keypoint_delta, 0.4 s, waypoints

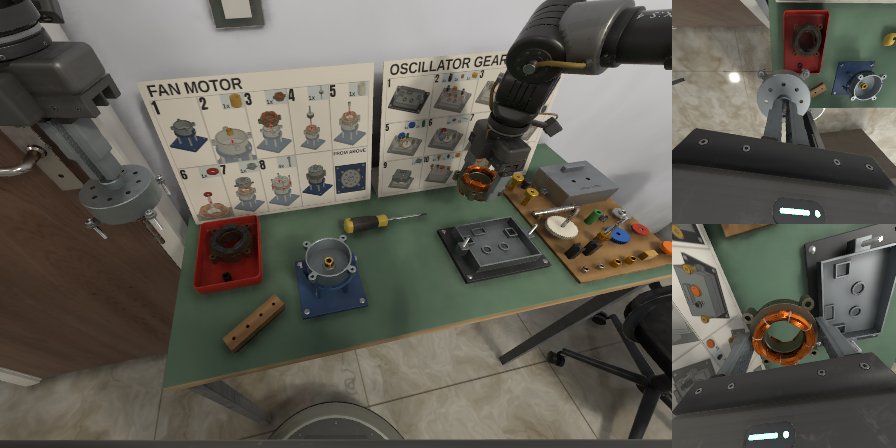R 313 416 471, 0 100 0, 22 0 -97, 84. L -270 207 259, 0 100 0, 100 0 -2, 7. Base. Head 0 50. Camera 509, 0 77 64, 100 0 0

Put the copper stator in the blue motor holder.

R371457420502500489498499509 L500499499493500501507500501 B500500500
